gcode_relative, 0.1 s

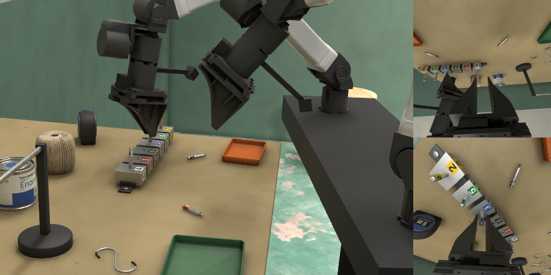R 489 -99 59, 14 10 -98, -60 80 0, 18. L 359 98 144, 62 -9 -78, 14 99 0, 24. Camera 418 1121 461, -4 -95 -32, -100 2 4

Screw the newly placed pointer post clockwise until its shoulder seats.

T1 G91 G1 X-1.5 Y-1.8 Z0.0 A-0.3 B0.5 C12.6 S17.8
